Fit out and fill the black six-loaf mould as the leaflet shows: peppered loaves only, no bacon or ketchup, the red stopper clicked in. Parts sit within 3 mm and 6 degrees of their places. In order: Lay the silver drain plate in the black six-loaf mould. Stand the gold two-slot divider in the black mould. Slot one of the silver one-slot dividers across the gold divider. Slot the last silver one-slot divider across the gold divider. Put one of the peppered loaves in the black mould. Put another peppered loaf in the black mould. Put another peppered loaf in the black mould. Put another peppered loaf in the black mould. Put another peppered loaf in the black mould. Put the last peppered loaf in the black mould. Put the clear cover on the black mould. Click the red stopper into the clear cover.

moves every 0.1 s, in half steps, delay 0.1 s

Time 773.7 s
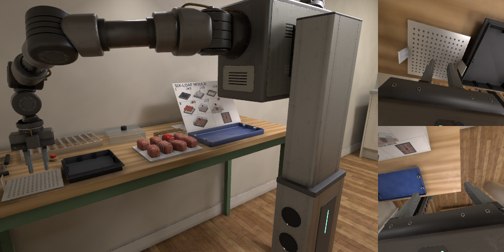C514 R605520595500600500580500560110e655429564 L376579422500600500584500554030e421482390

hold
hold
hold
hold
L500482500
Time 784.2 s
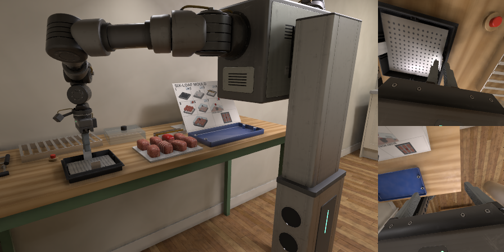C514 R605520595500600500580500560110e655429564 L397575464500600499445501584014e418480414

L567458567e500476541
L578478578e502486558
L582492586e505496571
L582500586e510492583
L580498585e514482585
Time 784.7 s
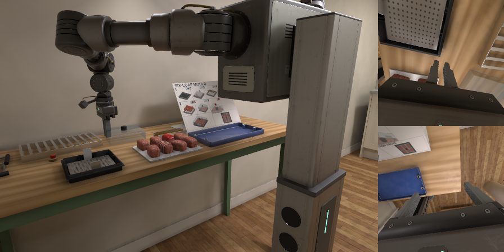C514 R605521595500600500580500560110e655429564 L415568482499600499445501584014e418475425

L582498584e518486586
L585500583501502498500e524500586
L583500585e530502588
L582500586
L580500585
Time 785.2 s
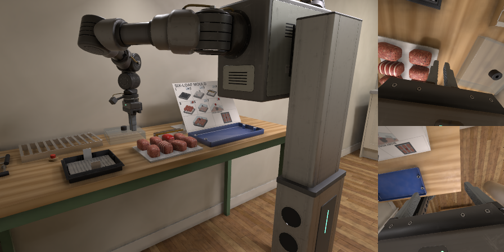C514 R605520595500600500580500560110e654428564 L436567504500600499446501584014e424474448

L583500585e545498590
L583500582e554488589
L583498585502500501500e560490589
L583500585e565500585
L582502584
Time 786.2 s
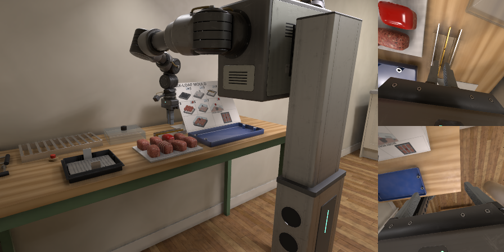C514 R605520595500600500580500560110e654428564 L474572543500600499447501585014e455477490

hold
hold
L500500500
hold
hold
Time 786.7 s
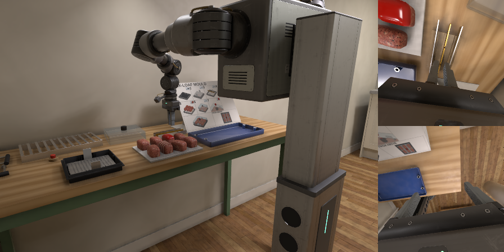C514 R605520595500600500580500560110e654428564 L474573544500600500447500584014e456479491

hold
hold
L500514500
L500528503
L502540504
L502542504
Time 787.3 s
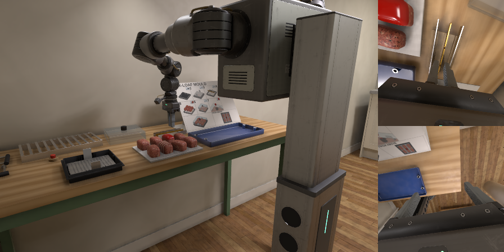C514 R605520594500600500580500560110e654428564 L474576544500600500446500584014e458482492

L502538501
L498530499
L500516500
L500506500
hold
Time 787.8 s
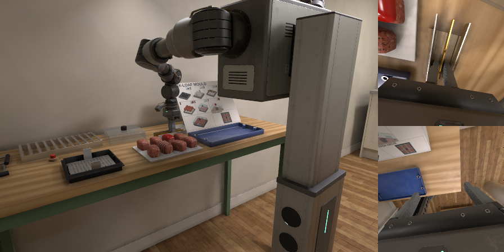C514 R605520595500600500580500560110e654428564 L474584544500600500446500584014e459487492

hold
L500500500500500500486
hold
hold
hold
hold
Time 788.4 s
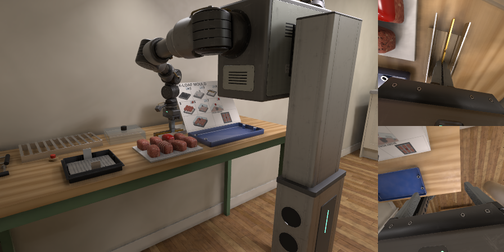C514 R605520595500600500580500560110e654428564 L474584544500600500446500584001e459487492

hold
L500474497
L497448495
L483430476e463442478
L468428451500498500500
L451444427
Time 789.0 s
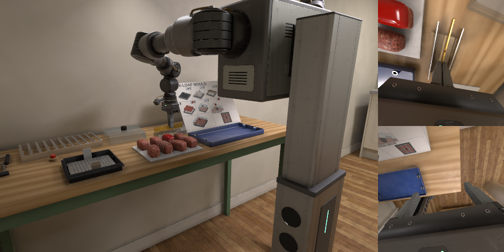C514 R605521595500600500580500560110e654428564 L472573541500600500446500584001e455480490

L439468413
L432488402
L432496402
L431500404
L431500406e445490409
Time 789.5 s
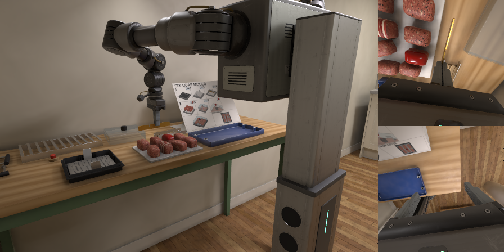C514 R605520595500600500580500560110e655429564 L455567516500600501446500584001e432473465

L427500408e450488406
L425500411e455488405
L422500415
L421498416
L422502412499498502500
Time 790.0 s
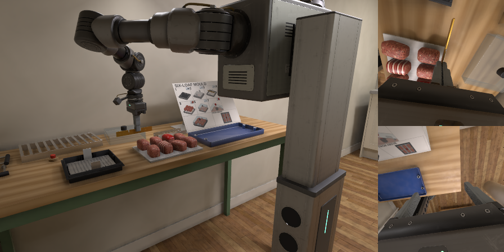C514 R605520595500600500580500560110e654428564 L437567496500600500446500584001e423471446

L425500411
L430500408
L432500402
L438500399e496498402
L443502398e501496403
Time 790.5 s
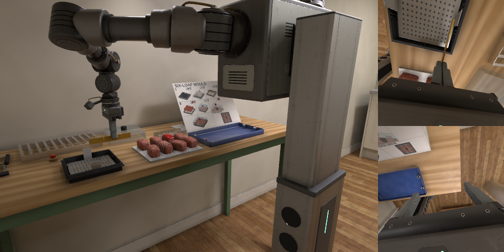C514 R605520595500600500580500560110e655428564 L419567472500600500445500584001e418472420

L454510401
L461522405
L478534431
L492536463
L499526489
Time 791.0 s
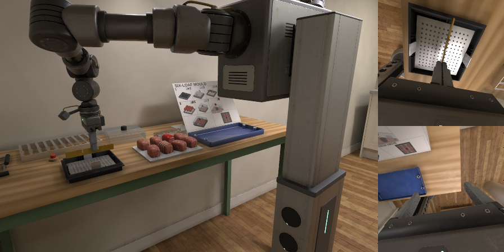C514 R605520594500600500580500560110e654428564 L409572450500600500445500584001e419474398

hold
hold
hold
hold
hold
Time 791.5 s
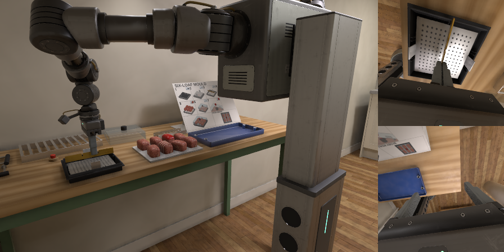C514 R605520595500600500580500560110e655428564 L409575449500600500445500584001e419475397

hold
hold
hold
hold
L502504501505498494500
L502510504506498489500
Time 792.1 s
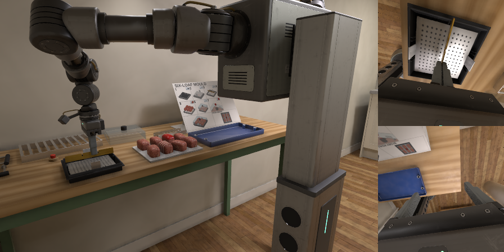C514 R605520595500600500580500560110e654428564 L409575449500600500445500584001e419475397

L502514501505500491500
L500514500
L498510499
L497504497
L497502497
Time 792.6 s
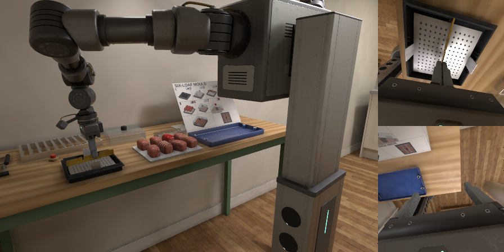C514 R605520595500600500580500560110e654428564 L409578450505600503445500584001e419477397

L497502497
L498506499499500504500
L498510499497500507500
L500512500494500508500
L502512501495500506500
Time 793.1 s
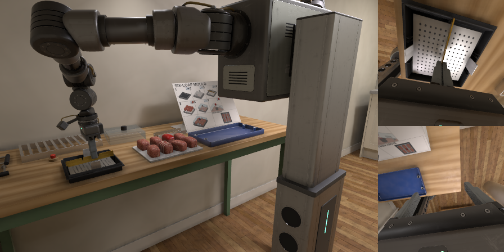C514 R605520595500600500580500560110e655428564 L409579450503600502445499584001e419478397

L502514501
L502514501
L500512500
L500508500
L500504500
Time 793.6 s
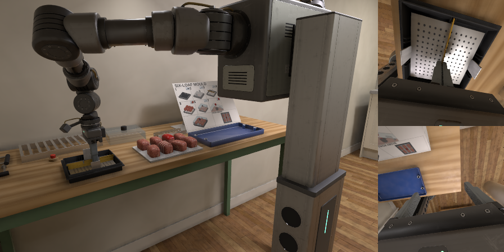C514 R605520594500600500580500560110e654428564 L409583450500600500445500584001e419479400

hold
hold
L500500500500500500513
hold
hold
hold
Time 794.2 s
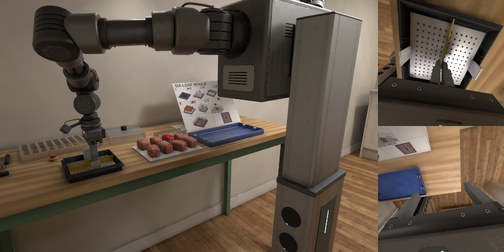C514 R605520595500600500580500560110e654428564 L409583450500600500445500584012e419479400

hold
hold
L501496498
L501476498
L502452504
L506434525
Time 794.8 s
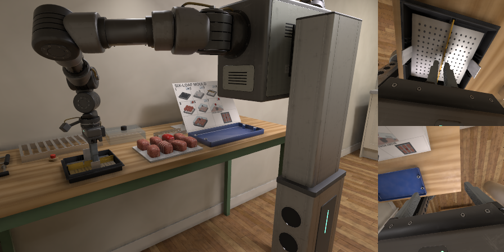C514 R605520595500600500580500560110e654428564 L409580450500600500445500584014e419479399

L513432551
L529448579
L542472595
L552492601
L559498602e501492604
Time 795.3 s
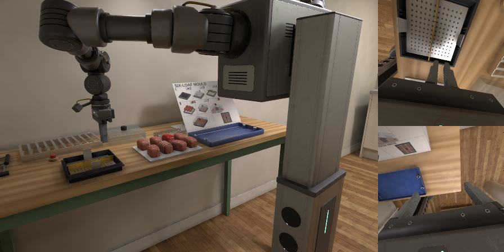C514 R605520595500600500580500560110e654428564 L417567469500600500445500584014e418473414

L566500597
L569498594
L574500587
L579500587
L583500582e527502594
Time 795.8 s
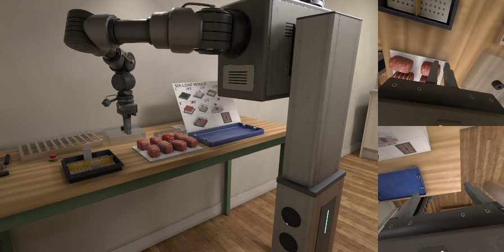C514 R605520595500600500580500560110e654428564 L433567491500600500445500584014e420473435

L585500579e531502592
L588498576e539500593
L589500574e543502591
L585500576
L581500581501502498500
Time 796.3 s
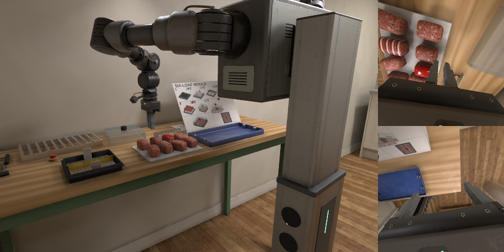C514 R605520595500600500580500560110e654429564 L458567513500600500445500584014e432474464

L576500584
L572502586
L568508585500500500500
L563514581e576510574
L549522560
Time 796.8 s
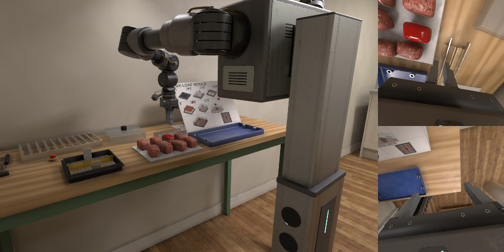C514 R605520595500600500580500560110e654429564 L475569533500600500446500584014e446476482

L533526539
L512520517
L501506506
hold
hold
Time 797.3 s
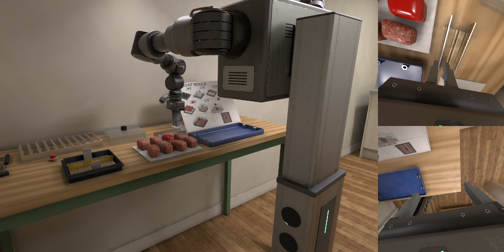C514 R605520595500600500580500560110e654429564 L480573540500600500446500584014e456479490

hold
hold
hold
hold
L500514497
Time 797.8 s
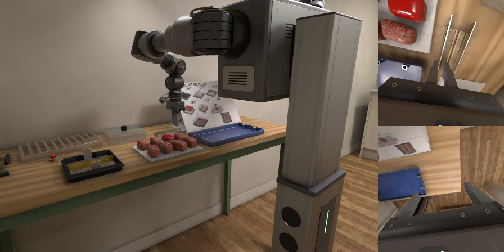C514 R605520595500600500580500560110e655429564 L480573540500600500446500584014e455479490

L500530497500502500500
L500542497
L497542497
L498538499
L498530499
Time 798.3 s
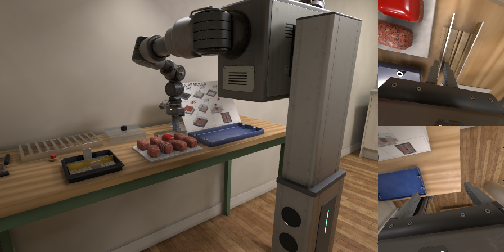C514 R605520595500600500580500560110e655429564 L480581540500600500447500584014e456484490

hold
L500504500
hold
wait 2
L500500500500500500486
hold
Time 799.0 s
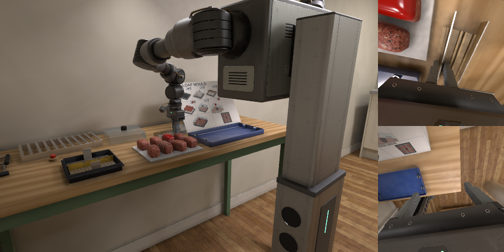C514 R605520595500600500580500560110e655429564 L480584540500600500446500584014e457487490

hold
hold
hold
hold
L501478498
L498452496500502500500
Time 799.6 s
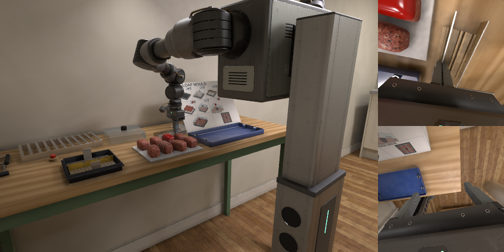C514 R605520595500600500580500560110e655429564 L480584540500600500446500584001e457487491

L485432480500508500500
L469428459500514500500
L450442437500522500500e439444446
L439464420500530500500
L432486412500536500500
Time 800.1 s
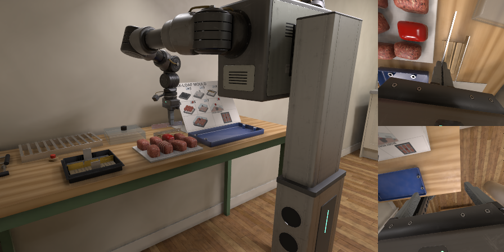C514 R605520595500600500580500560110e654428564 L473568530500600501457499590001e448476483

L431496414498536499500
L430500418497536500500
L425500421499538502500
L421500429500538500500
L417500431500538500500e460484419
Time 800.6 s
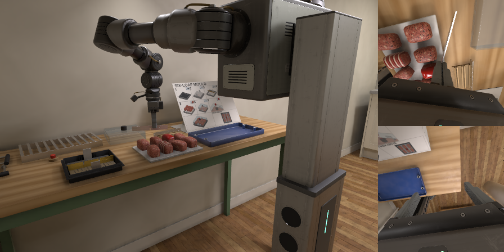C514 R605520595500600500580500560110e654428564 L454567509500600500489500599001e431471463

L420500433500538500500
L421498432500538500500
L424498429499538502500
L426500426499538502500
L430500421500538500500
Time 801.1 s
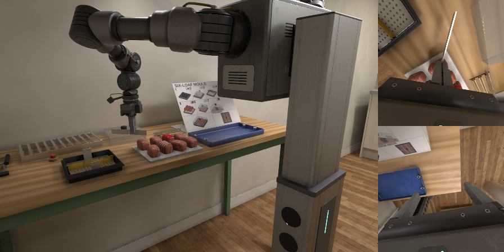C514 R605520595500600500580500560110e655428564 L434567491500600500523500597001e422469441

L434500419500538500500e485494416
L438500417500538500500e489498414
L442500412499538502500e491510408
L446500411499538502500
L450500409500538500500
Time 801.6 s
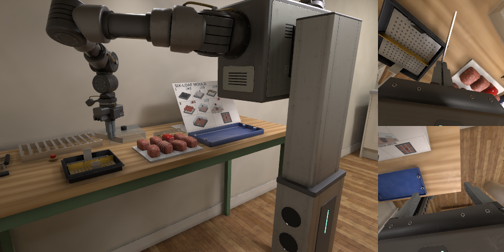C514 R605520595500600500580500560110e655429564 L418567470500600500554500584001e418469418

L455502405500538500500
L460504403500538500500e510518408
L463512409499536502500e512522415
L465522416499534502500
L475534442499524502500
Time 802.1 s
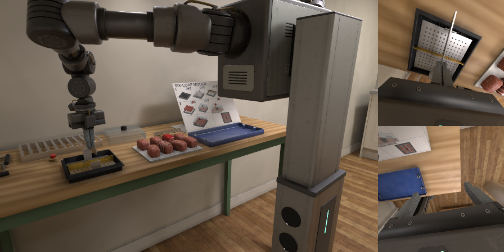C514 R605520594500600500580500560110e654428564 L407569446500600500579500562001e420472395

L485536470500512500500e503524480
L493524492500504500500
hold
hold
L501500498
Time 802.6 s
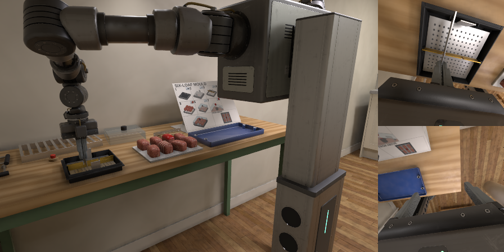C514 R605520595500600500580500560110e655429564 L404575440500600500583500555001e421477389

hold
hold
hold
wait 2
L501502498495502496500
L503506497491502492500
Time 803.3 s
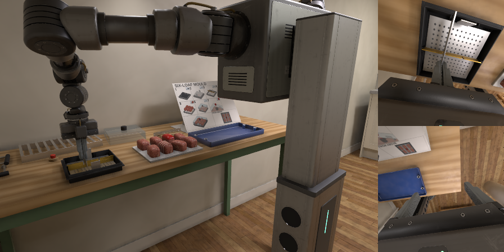C514 R605520595500600500580500560110e654429564 L404575440500600500583500555001e421477389

L501510498
L500514500497500497500
L499510502
L499504504
L499500504
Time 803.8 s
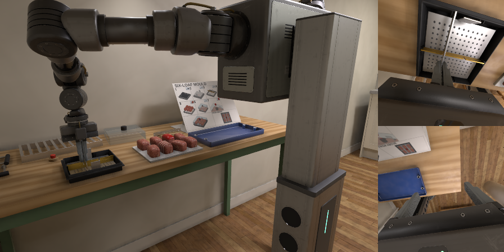C514 R605520595500600500580500560110e654429564 L404578440504600495584500554001e420477394

L497502503
L499506502503500503500
L500508500506500505500
L501510498508500506500
L501512498506500505500
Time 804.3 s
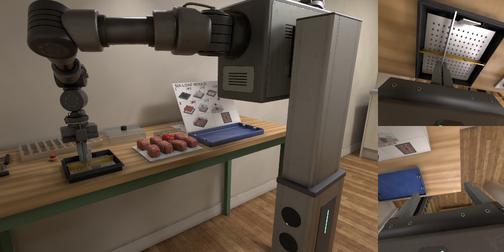C514 R605520595500600500580500560110e654429564 L404579440502600497584500554001e420478393

L501512498
L501514498
L501512498
L500510500
hold
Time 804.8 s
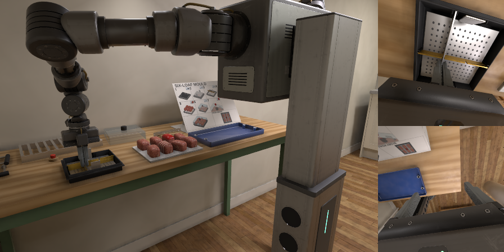C514 R605520595500600500580500560110e655429564 L404582440500600500584500554001e420479391

hold
hold
L500500500500500500512
hold
hold
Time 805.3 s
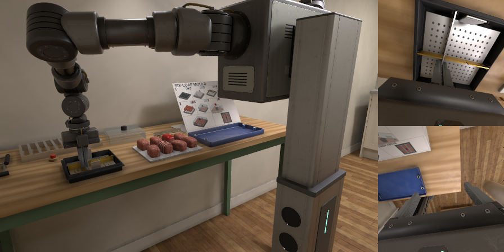C514 R605520595500600500580500560110e655429564 L404583440500600500584500554008e420480392

hold
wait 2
L501486498
L501462498
L506440512500506500500
L517428537500516500500
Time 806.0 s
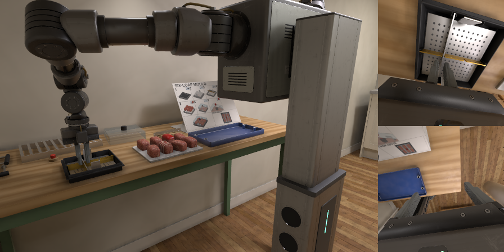C514 R605520595500600500580500560110e654429564 L404578440500600500584500554013e421479390

L528440564500526500500
L532464585498534499500
L536484596498538499500e485482588
L539496598500542500500e489484594
L545500595500542500500
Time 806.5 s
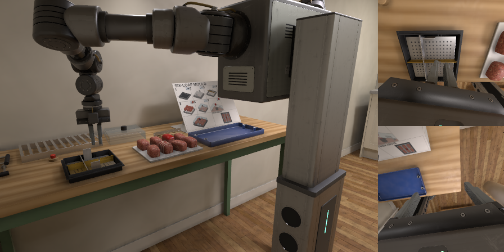C514 R605520595500600500580500560110e655429564 L412567459500600500595500530013e419473402

L549500593500542500500
L551498590501540498500
L554500587501540498500
L558500588500540500500
L559500586500540500500e517492593
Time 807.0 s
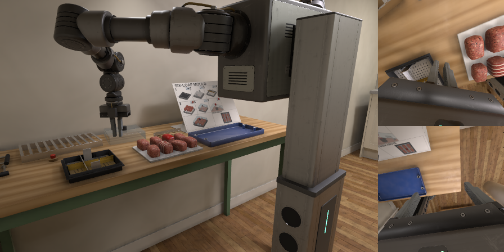C514 R605520595500600500580500560110e654428564 L424567482500600500600500493013e418472425

L562500586500540500500
L562500586500540500500
L561498587500540500500
L561500590501542498500
L557500592501540498500
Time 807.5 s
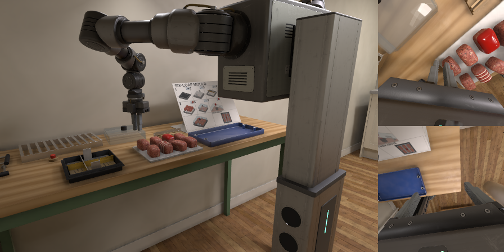C514 R605520595500600500580500560110e654429564 L440567504500600499591500458013e425471450

L558500598500540500500
L558498600502540501500
L559500602502540501500
L556504599500538500500
L553510597500536500500
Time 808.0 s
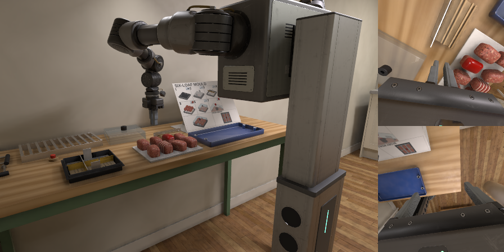C514 R605520595500600500580500560110e654429564 L455568530500600499570499429013e439471475

L546518580502530501500
L533526558502522501500
L518524532501512498500
L506512512501504498500
hold
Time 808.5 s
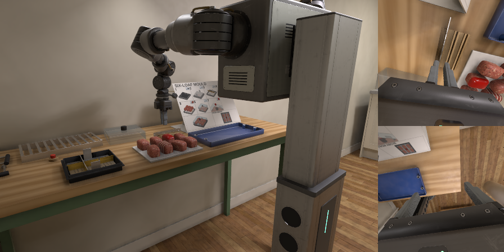C514 R605520595500600500580500560110e654429564 L464573546501600499554499416013e456476491

hold
hold
hold
hold
L500500500
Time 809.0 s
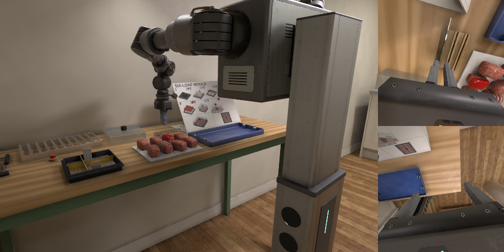C514 R605520595500600500580500560110e654429564 L464573546500600500554499416013e457476491

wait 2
L500514500
L500530500
L498542499
L497544500502502501500
L497538500
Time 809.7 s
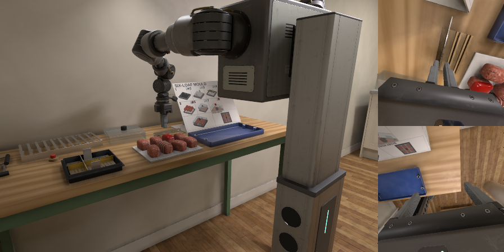C514 R605520595500600500580500560110e655429564 L464578546500600500554499416013e458480492

L500530500
L500516500
hold
hold
L501500498
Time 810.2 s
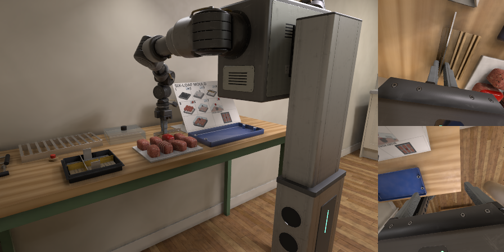C514 R605520595500600500580500560110e655429564 L464584546500600500553500415013e459484492

hold
L500500500500500500487
hold
hold
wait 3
L500476500
